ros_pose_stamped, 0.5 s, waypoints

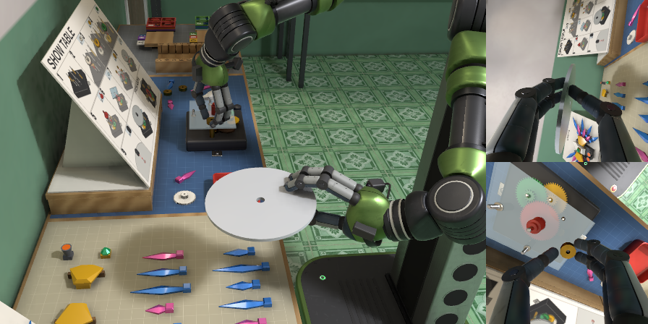R 498 -71 83, 0 1 -100, -61 79 1, 23, tips 0 -21 145, 12 19 146, -12 19 147. L 384 336 177, 88 -45 17, 15 -8 -98, 0, tips 0 9 144, 12 -7 146, -12 -6 146. Base. Camera 528 928 625, -9 -83 -56, -100 9 2
right_pose: {position: {x: 0.4979, y: -0.0712, z: 0.0825}, orientation: {x: -0.325, y: 0.946, z: 0.006, w: 0.001}}
right_gripper: {position: 0.0232}
right_thumb: {thumb_x: 0.0000, thumb_y: -0.0214, thumb_z: 0.1445}
right_index: {index_x: 0.0115, index_y: 0.0190, index_z: 0.1463}
right_middle: {middle_x: -0.0115, middle_y: 0.0187, middle_z: 0.1467}
left_pose: {position: {x: 0.3838, y: 0.3358, z: 0.1769}, orientation: {x: -0.336, y: 0.549, z: -0.655, w: 0.398}}
left_gripper: {position: 0.0000}
left_thumb: {thumb_x: 0.0000, thumb_y: 0.0086, thumb_z: 0.1438}
left_index: {index_x: 0.0115, index_y: -0.0072, index_z: 0.1455}
left_middle: {middle_x: -0.0115, middle_y: -0.0064, middle_z: 0.1456}
base: {forward: 0.0000, left: 0.0000, turn_left: 0.000}

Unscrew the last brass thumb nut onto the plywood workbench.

right_pose: {position: {x: 0.4963, y: -0.0712, z: 0.0820}, orientation: {x: 0.292, y: 0.956, z: 0.001, w: -0.002}}
right_gripper: {position: 0.0282}
right_thumb: {thumb_x: 0.0000, thumb_y: -0.0233, thumb_z: 0.1452}
right_index: {index_x: 0.0115, index_y: 0.0221, index_z: 0.1463}
right_middle: {middle_x: -0.0115, middle_y: 0.0215, middle_z: 0.1467}
left_pose: {position: {x: 0.3839, y: 0.3357, z: 0.1771}, orientation: {x: -0.335, y: 0.549, z: -0.655, w: 0.398}}
left_thumb: {thumb_x: 0.0000, thumb_y: -0.0164, thumb_z: 0.1297}
left_index: {index_x: 0.0115, index_y: 0.0195, index_z: 0.1290}
left_middle: {middle_x: -0.0115, middle_y: 0.0157, middle_z: 0.1335}
base: {forward: 0.0002, left: -0.0002, turn_left: 0.000}
